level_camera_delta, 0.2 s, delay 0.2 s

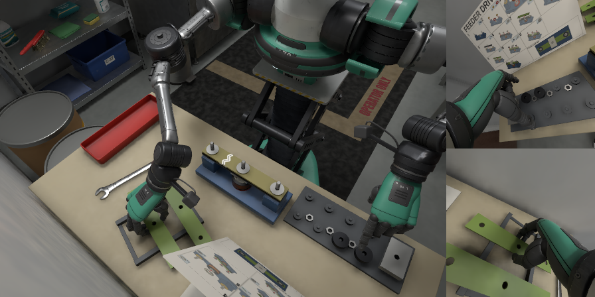R -196 679 273, 1 100 0, -82 1 -57, 35, tips 14 21 124, 24 71 126, 6 71 125, -10 43 56, -22 42 51. L 295 590 234, 0 100 0, 45 0 89, 71, tips 15 12 123, 15 -104 124, 6 -43 75, -10 -40 66, -21 -39 60. Base. Camera 1542, -2 80 60, 100 3 0

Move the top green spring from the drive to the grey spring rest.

R500498500500500500503t500499500i500502500m500502500r500500500l501499501 L451481523501486505478t500483499i500514502m500500500r500500500l500500500 B500500500
